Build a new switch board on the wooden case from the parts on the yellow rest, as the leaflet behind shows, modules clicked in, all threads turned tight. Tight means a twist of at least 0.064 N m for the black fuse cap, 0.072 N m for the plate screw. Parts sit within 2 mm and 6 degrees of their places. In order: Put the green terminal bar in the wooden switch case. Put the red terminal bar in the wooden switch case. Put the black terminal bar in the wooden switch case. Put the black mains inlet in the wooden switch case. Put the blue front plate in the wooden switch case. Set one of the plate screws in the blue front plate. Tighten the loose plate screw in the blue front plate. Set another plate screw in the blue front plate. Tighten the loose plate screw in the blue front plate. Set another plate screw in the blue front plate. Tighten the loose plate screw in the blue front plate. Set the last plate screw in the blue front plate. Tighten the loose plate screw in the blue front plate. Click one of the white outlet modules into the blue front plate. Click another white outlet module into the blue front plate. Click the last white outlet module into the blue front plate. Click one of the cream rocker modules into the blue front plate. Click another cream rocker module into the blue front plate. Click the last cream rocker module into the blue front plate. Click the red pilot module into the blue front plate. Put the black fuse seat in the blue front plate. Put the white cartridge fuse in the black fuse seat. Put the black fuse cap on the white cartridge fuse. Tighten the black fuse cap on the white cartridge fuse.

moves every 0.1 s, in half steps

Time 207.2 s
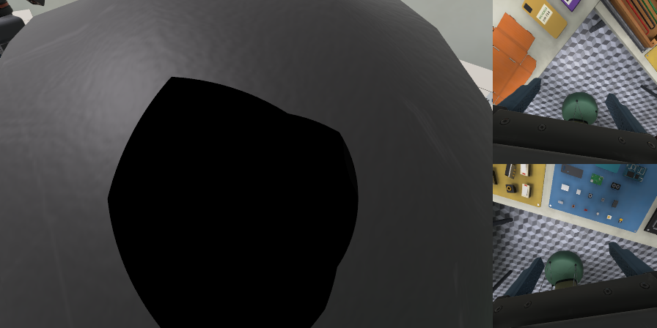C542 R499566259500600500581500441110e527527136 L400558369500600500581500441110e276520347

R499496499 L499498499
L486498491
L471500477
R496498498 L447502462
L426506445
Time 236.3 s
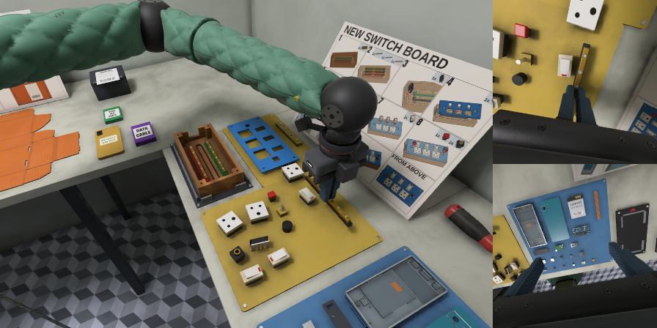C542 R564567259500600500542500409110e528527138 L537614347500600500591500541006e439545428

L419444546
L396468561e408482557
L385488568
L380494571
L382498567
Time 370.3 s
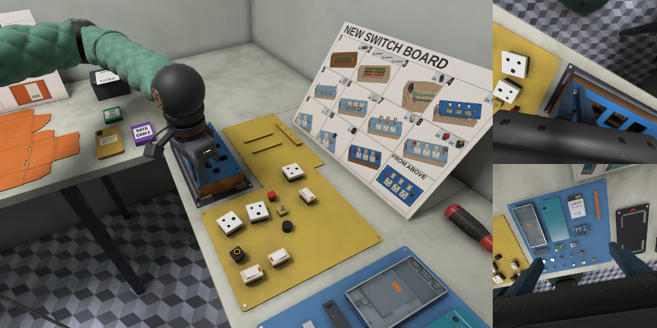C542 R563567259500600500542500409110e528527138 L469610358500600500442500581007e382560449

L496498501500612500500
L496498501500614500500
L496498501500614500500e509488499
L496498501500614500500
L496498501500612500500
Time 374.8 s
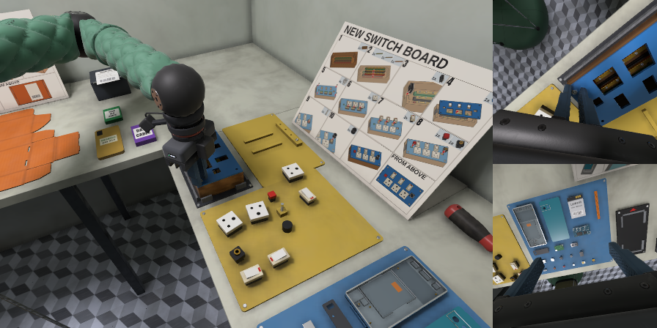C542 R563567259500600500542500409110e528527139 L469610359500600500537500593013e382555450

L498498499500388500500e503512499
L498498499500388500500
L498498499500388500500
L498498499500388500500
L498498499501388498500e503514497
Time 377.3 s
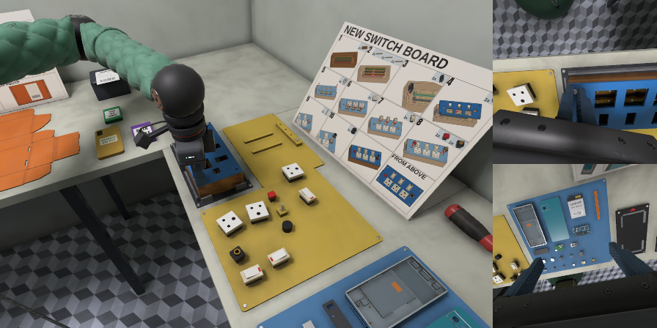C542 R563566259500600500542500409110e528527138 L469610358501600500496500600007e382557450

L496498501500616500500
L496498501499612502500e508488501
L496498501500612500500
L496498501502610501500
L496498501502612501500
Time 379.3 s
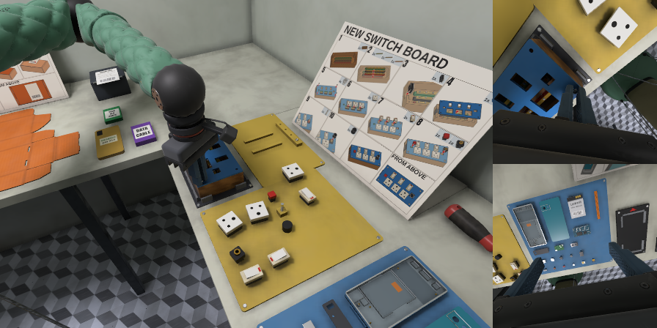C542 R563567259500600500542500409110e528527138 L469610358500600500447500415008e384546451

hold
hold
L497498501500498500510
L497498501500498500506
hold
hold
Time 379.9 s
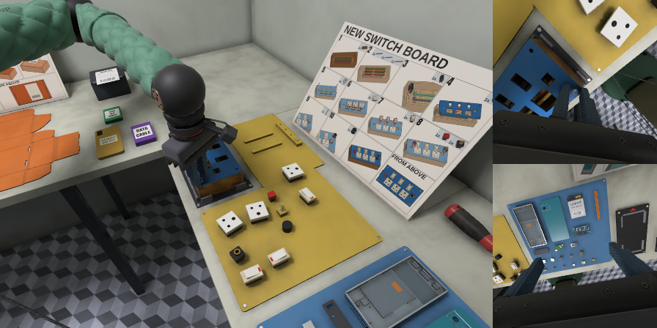C542 R563567259500600500542500409110e528527138 L469610359500600500446500416015e384546451

L498498499
hold
L498498499501480498500
L498498499501438498500
L496498499500404500500
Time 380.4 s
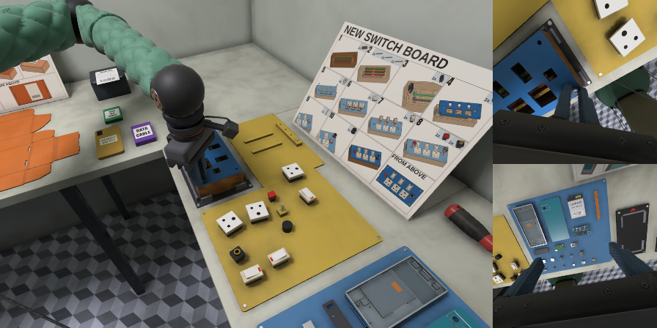C542 R563567259500600500542500409110e528527139 L469610359501600500472500404014e384546451

L498498499500390500500e508514496
L498498499500386500500
L498498499500386500500
L497498501500388500500e505508498
L499496502500388500500
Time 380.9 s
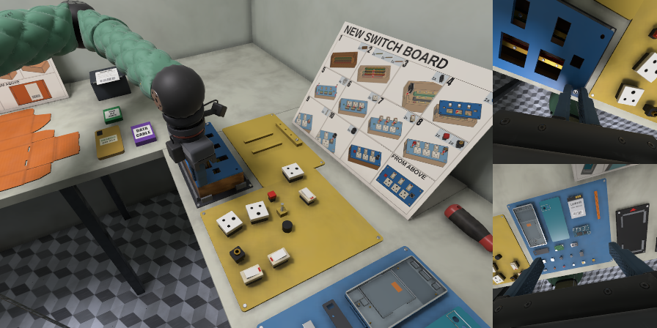C542 R563566259500600500542500409110e528527139 L469610359500600500566500425014e383549451

L498496499500388500500
L498498499498388499500
L498500499500386500500
L498498499500388500500e505510498
L498498499500388500500
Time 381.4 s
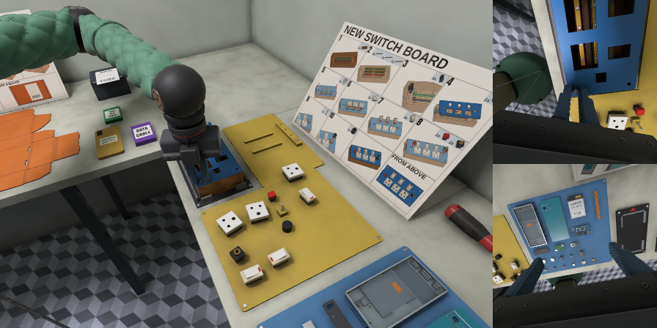C542 R563566259500600500542500409110e528527138 L469610358500600500599500516014e383552450

L498498499501388498500
L496498499500388500500
L498496499500386500500e503514499
L497498501500388500500
L498498499500388500500
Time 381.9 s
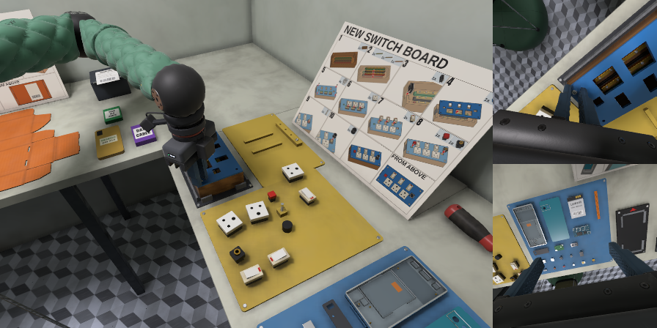C542 R563567259500600500542500409110e528527138 L469610359500600500540500592014e382556450

L498498499500390500500e503512499
L498498499500386500500
L498498499500388500500
L498498499500386500500e503514497
L498498499500390500500
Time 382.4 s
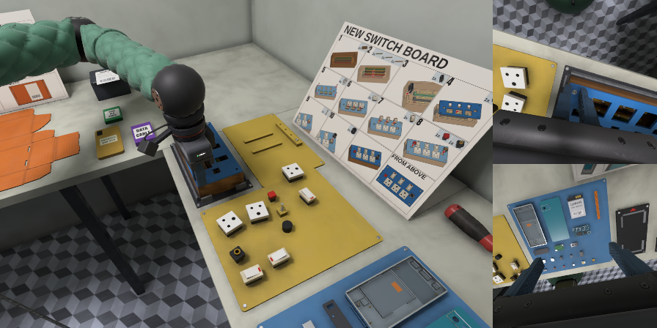C542 R563566259500600500542500409110e528527139 L469610359500600500443500582014e382559449

L498498499500388500500
L498498499500388500500
L497498501500390500500e504514495
L498498499500388500500
L498498499500398500500
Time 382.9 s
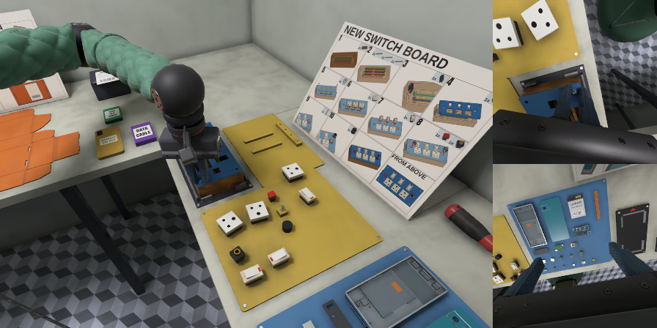C542 R563566259500600500542500409110e528527138 L469610359500600500400500507014e381562449

L498498499500436500500
L498498499500478500486
hold
hold
L498498499500500500500
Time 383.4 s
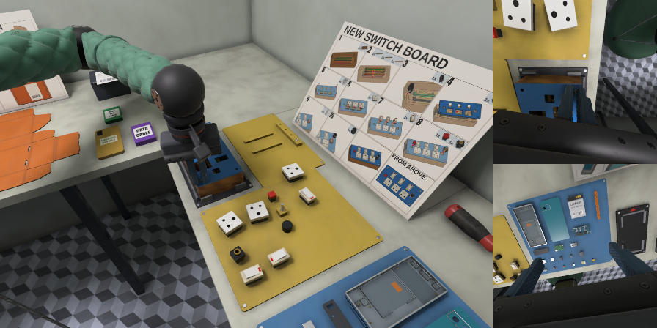C542 R563567259500600500542500409110e528527138 L469610358500600500402500478008e381564448

L498498499500510500500
L498498499500550500500e508490501
L498498499500588500500
L496498499500606500500
L496498501500612500500
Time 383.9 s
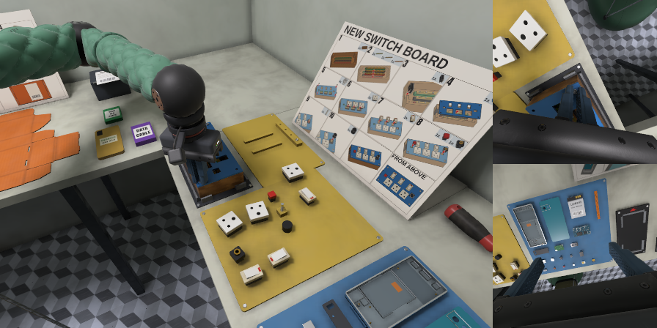C542 R563567259500600500542500409110e528527138 L469610358500600500408500539007e382561449

L496498501500614500500e508486501
L496498501500612500500
L496498501500612500500
L496498501500614500500
L496498501500614500500e508486501
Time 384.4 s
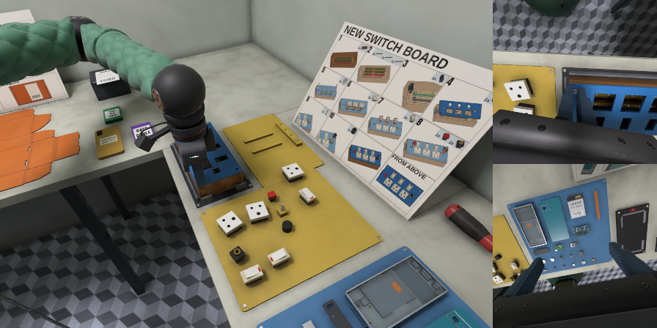C542 R563567259500600500542500409110e528527138 L469610358500600500485500599007e382558449

L496498501500612500500
L496498501500612500500
L496498501500612500500
L496498501500614500500e509488499
L496498501500614500500
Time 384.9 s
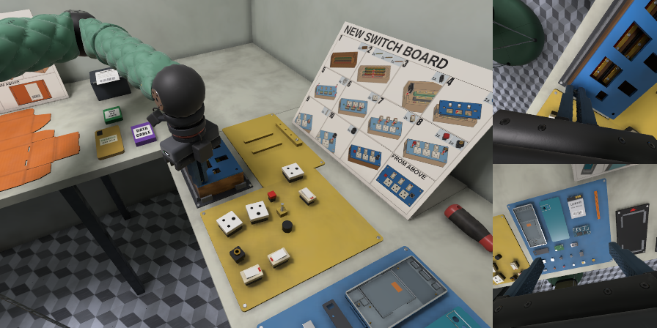C542 R563566259500600500542500409110e528527138 L469610358500600500575500566007e382555450

L496498501500610500500
L496498501502612501500e508488503
L496498501502612501500
L497498501500614500500
L497498501500610500500
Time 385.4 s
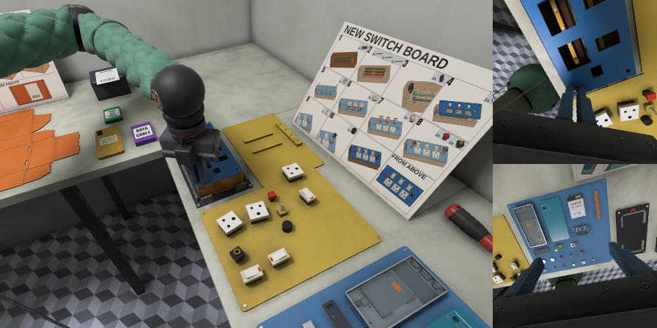C542 R563567259500600500542500409110e528527138 L469610358500600500598500481007e383552450

L497498501500610500500e509488499
L497498501500612500500
L497498501500612500500
L497498501502612501500
L497498501502612501500e510486501
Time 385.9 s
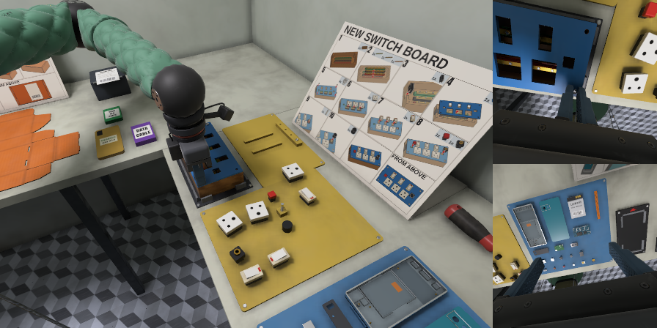C542 R563567259500600500542500409110e528527138 L469610358500600500527500404007e383549451

L497498501500614500500
L497498501500612500500
L497498501501608498500
L497498501501576498500
L497498501500534500500
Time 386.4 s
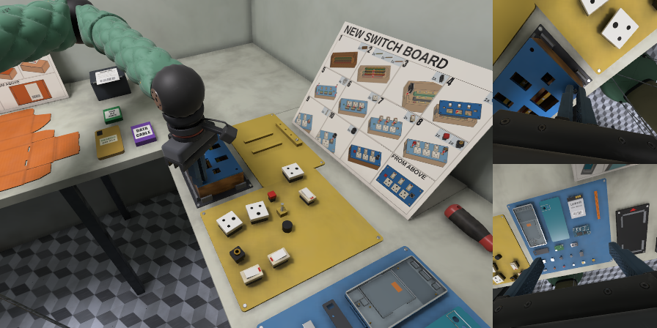C542 R563567259500600500542500409110e528527138 L469610358501600500449500414007e383546451

hold
hold
L498498499502498501510
L498498499502498501506
hold
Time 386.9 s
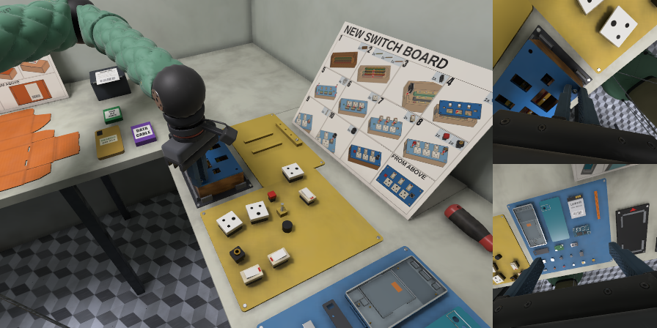C542 R563567259500600500542500409110e528527138 L469610358500600500446500416013e384546451

hold
L497498501500498500500
L498498499500464500500
L498498499500420500500e504506499
L498498499501396498500
L497496501501390498500
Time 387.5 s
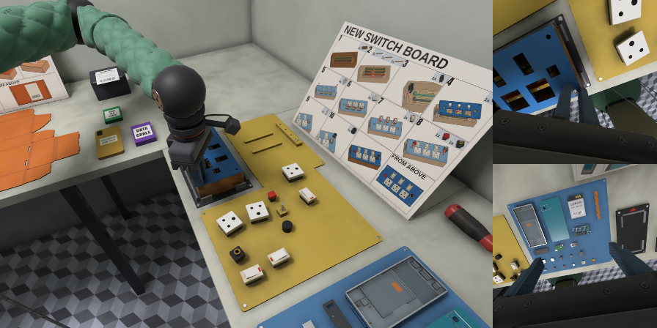C542 R563567259500600500542500409110e528527138 L469610359500600500489500401013e384547451

L496498499498388499500e501512498
L498498499498386499500
L498498499500390500500
L497498501500388500500
L498498499500386500500e505510498
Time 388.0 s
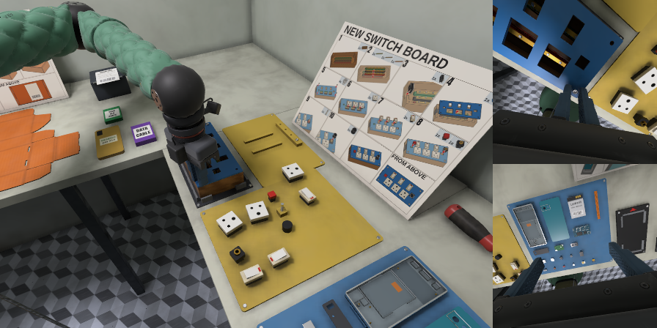C542 R563567259500600500542500409110e528527139 L469610359500600500579500438013e383551451

L498498499500388500500
L498496499500388500500
L498498499500388500500
L498498499500390500500e503514499
L498498499500388500500
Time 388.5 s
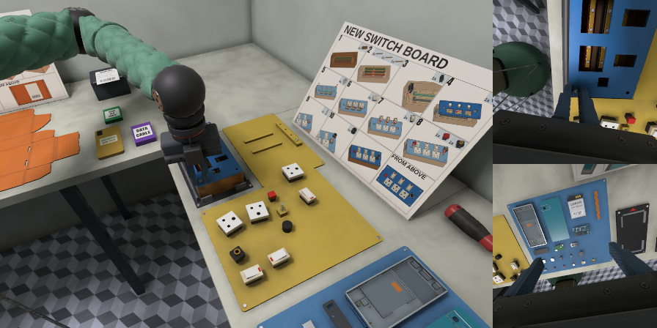C542 R563567259500600500542500409110e528527138 L469610358500600500594500534013e383553450

L498496499501390498500
L498498499501386498500e503512497
L498500499500388500500
L499498502500386500500
L497498501500390500500
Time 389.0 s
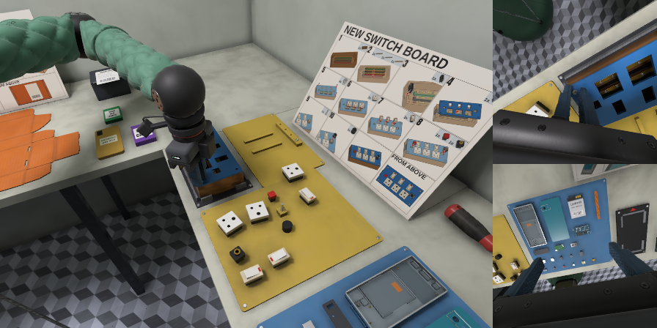C542 R563567259500600500542500409110e528527138 L469610359500600500523500597013e382556450

L496498499500388500500e503512499
L498498499500388500500
L498498499500386500500
L498498499500386500500
L498498499500386500500e503514497
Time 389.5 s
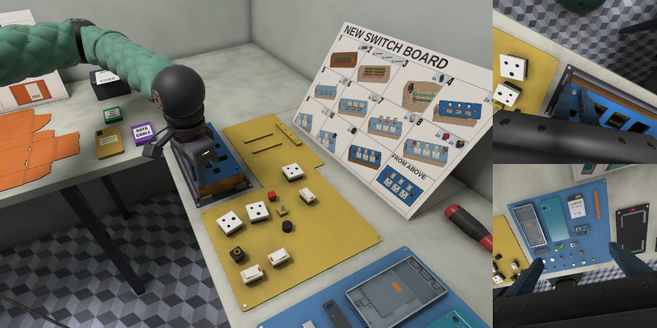C542 R563567259500600500542500409110e528527139 L469610358500600500430500571013e382560449

L498498499500388500500
L498496499500388500500
L498498499500388500500e504518495
L498498499500412500500
L498498499500456500500
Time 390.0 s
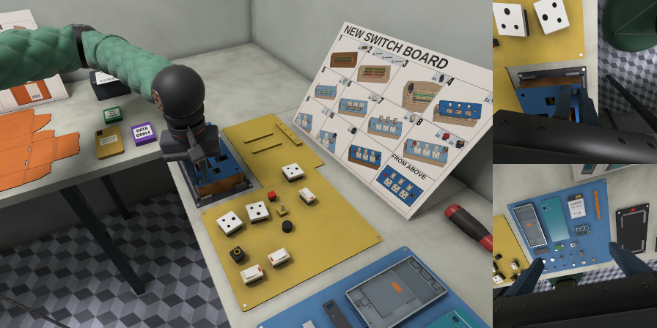C542 R563566259500600500542500409110e528527139 L469610358500600500401500484013e381563449

L498498499500488500486
hold
hold
hold
hold
hold
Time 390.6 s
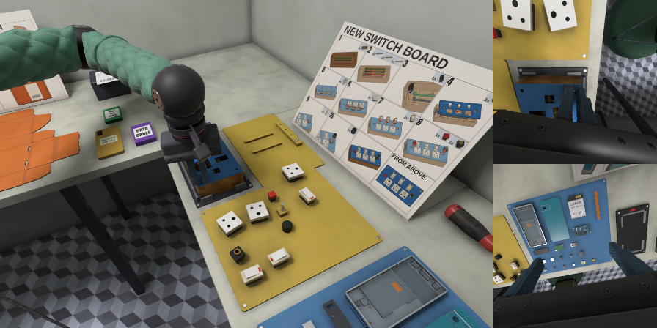C542 R563567259500600500542500409110e528527138 L469610358500600500402500479008e381563448

L498498499500524500500
L498498499500570500500
L498498499500604500500e508486503
L496498501500616500500
L496498501500616500500
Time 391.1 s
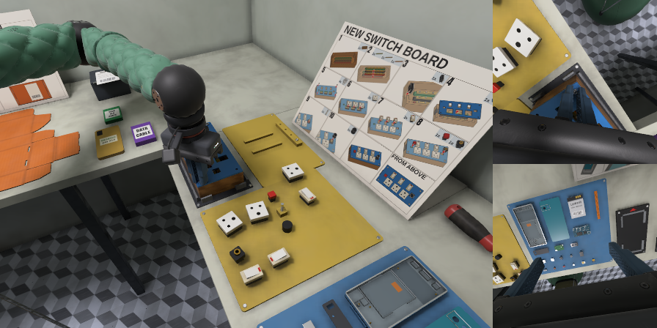C542 R563567259500600500542500409110e528527138 L469610358500600500414500550008e382561449

L496498501500616500500e506488502
L496498501500616500500
L496498501500614500500
L496498501500612500500e508486501
L496498501500614500500
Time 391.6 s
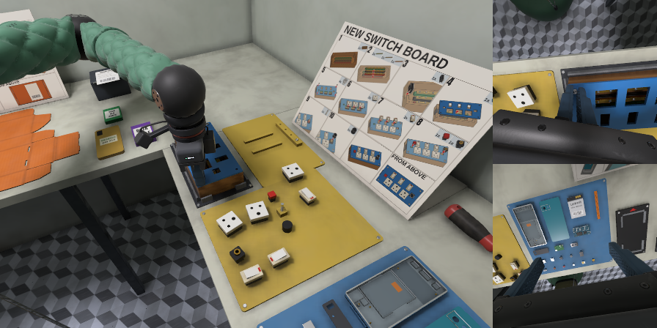C542 R563567259500600500542500409110e528527138 L469610358500600500499500600008e382557450

L496498501500612500500
L496498501500612500500
L496498501500612500500e506492500
L496498501500610500500
L496498501500612500500e506486502
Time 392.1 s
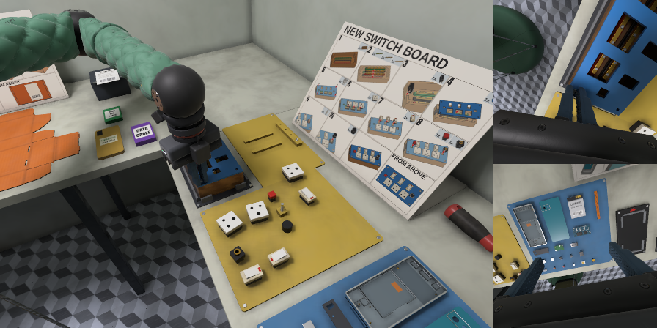C542 R563567259500600500542500409110e528527138 L469610358500600500583500555008e382554450

L496498501500610500500
L496498501502614501500
L497498501502614501500
L497498501500610500500e509488499
L498498499500482500500
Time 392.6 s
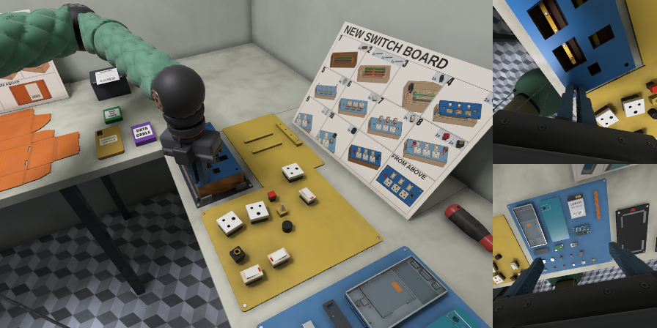C542 R563567259500600500542500409110e528527139 L469610358500600500595500469008e383551451

hold
hold
hold
hold
L497498501500540500500
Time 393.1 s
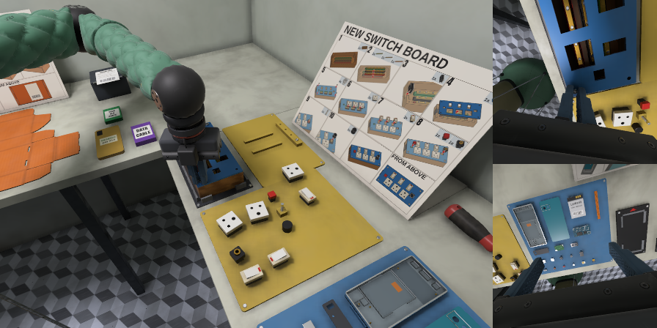C542 R563567259500600500542500409110e528527139 L469610358500600500600500493007e383552450

L496500501500582500500
L496500501500604500500
L496500501500602500500
L497500501500602500500e506490500
L497500501500604500500
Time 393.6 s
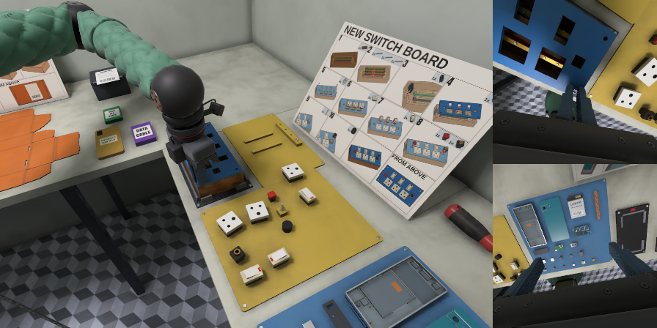C542 R563566259500600500542500409110e528527138 L469610358501600500556499417007e383550451

L497500501502604501500
L497500501502606501500
L499500502500604500500e509490499
L498500499500606500500
L498500499501604498500
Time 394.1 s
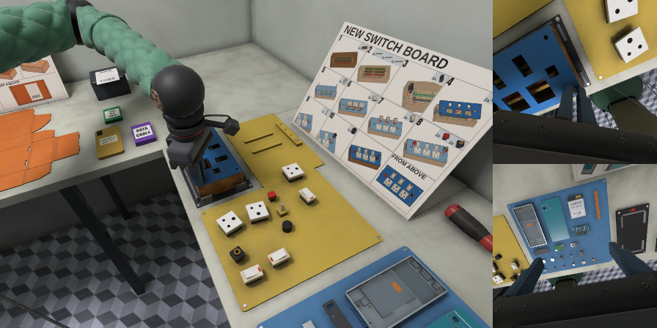C542 R563567259500600500542500409110e528527139 L469610358500600500466500406008e383547451

L498500499501598498500
L498500499500562500500
hold
hold
hold
L498500499500500500510
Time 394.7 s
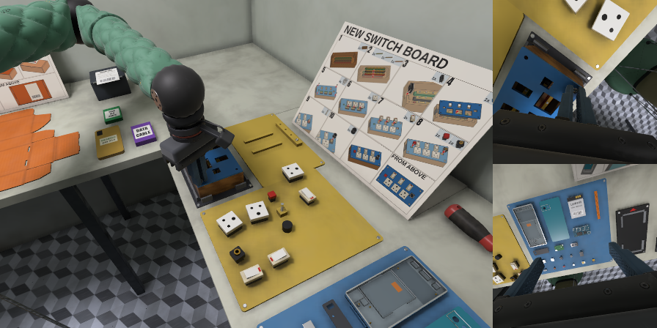C542 R563567259500600500542500409110e528527139 L469610359500600500434500424007e384547451

L498500499500500500506
hold
L498498499
hold
hold
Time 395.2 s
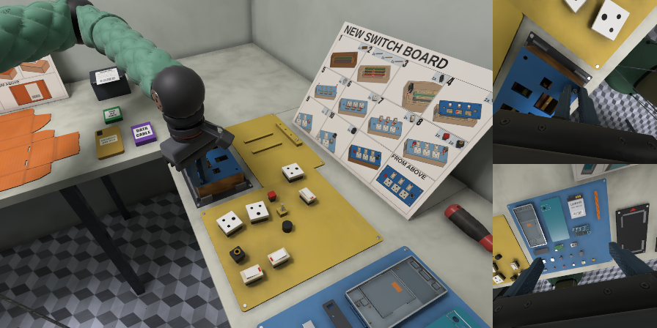C542 R563567259500600500542500409110e528527139 L469610358500600500434500425013e384547451

L498498499500476500500e506498500
L498498499500432500500
L498498499500398500500
L498498499500384500500
L497498501500384500500e503510499
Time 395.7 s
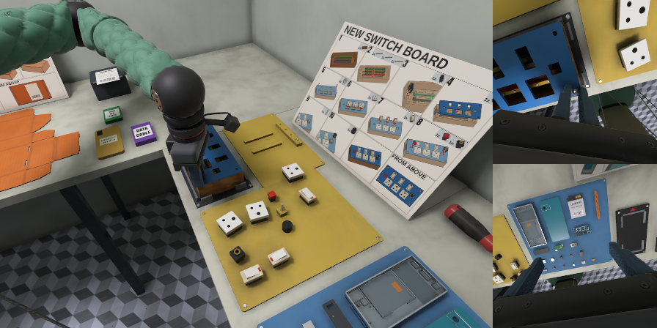C542 R563566259500600500542500409110e528528139 L469610358500600500501500400013e384548451

L497498501500384500500
L498498499500382500500
L498498499500384500500
L500498500501384498500e503512499
L498498499501384498500
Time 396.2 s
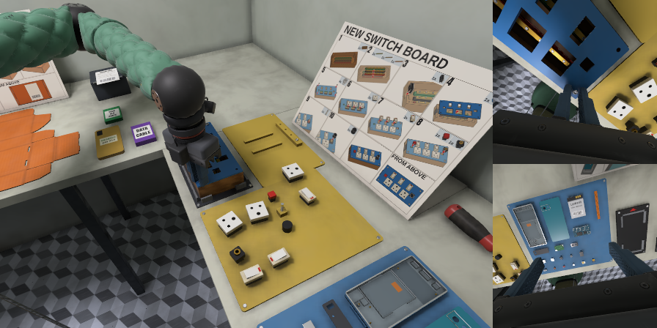C542 R563566259500600500542500409110e528527139 L469610359500600500587500450013e383551451

L498498499498384499500
L498498499498384499500e501514498
L497498501500384500500
L498498499500384500500
L498498499500382500500e505512498
